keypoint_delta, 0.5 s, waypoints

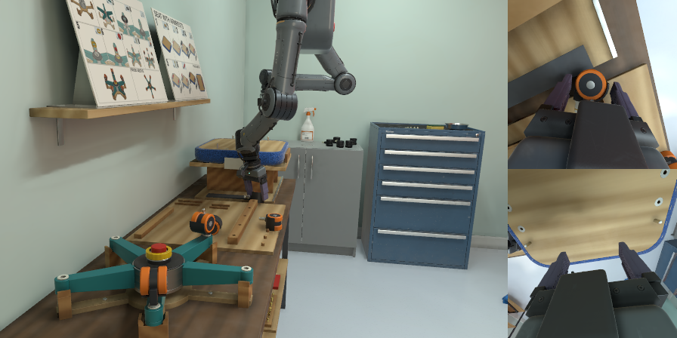R 65 162 1940, 0 100 0, 14 0 99, 94. L 26 431 1657, 18 97 19, 72 0 -69, 74. Base. Camera 474, 1 19 98, 100 -3 0

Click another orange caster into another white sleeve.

L500500501480500517518500481 B500500500
